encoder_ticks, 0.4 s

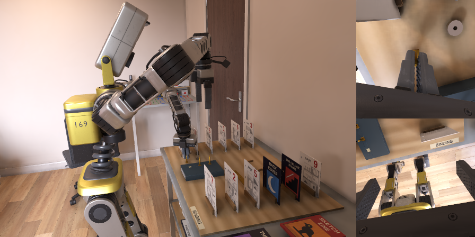R joints 131 39 -101 103 -55 98 -116, 375 -148 399, 0 0 -100, 0 -100 0, 110. L joints 92 37 -124 116 -110 69 -34, 368 178 45, 8 15 -98, 88 -48 0, 5. Torso joints 463. Base. Camera 127 -1043 604, 16 95 -27, 98 -18 -5
3544,2494,900,3225,1418,3166,724,110,3099,2473,641,3372,797,2830,1665,5,463,0,0,2048

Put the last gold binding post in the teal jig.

3544,2494,900,3225,1418,3166,725,110,3110,2477,647,3382,807,2839,1664,0,464,0,0,2048
